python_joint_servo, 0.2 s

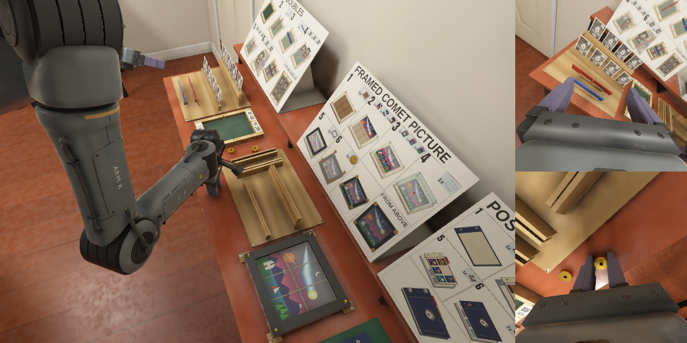R joints -21 14 -22 103 -21 -78 -79, 247 -154 10, 0 0 -100, -82 -58 0, 24. L joints -38 32 8 115 -18 -12 -128, 394 327 172, 80 -26 -53, -8 -94 34, 94. Torso joints 605. Base. Camera -54 -654 807, 44 45 -78, 71 -70 -1
right.servo_j([-0.374, 0.247, -0.376, 1.806, -0.370, -1.354, -1.386])
right.gripper.move(0.024)
left.servo_j([-0.661, 0.566, 0.133, 2.013, -0.322, -0.216, -2.226])
left.gripper.move(0.094)
torso.move(0.605)
base.move(0.000, 0.000, 0.000)

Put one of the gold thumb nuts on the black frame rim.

right.servo_j([-0.375, 0.246, -0.374, 1.808, -0.371, -1.355, -1.386])
right.gripper.move(0.016)
